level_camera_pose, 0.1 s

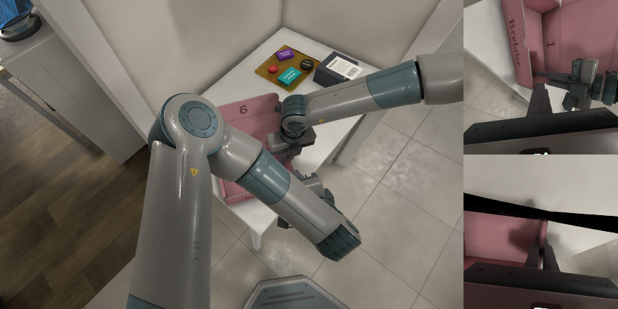R 107 710 346, -1 100 0, 97 1 23, 9. L 124 647 271, -10 63 77, -21 -77 61, 0. Base. Camera 1539, -9 88 47, 99 10 0
R527677337499600500597501523009 L531662318490563577479423561000 B500500500

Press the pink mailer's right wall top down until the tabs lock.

R527678336499600500597501523008 L531664318490564576479424561001
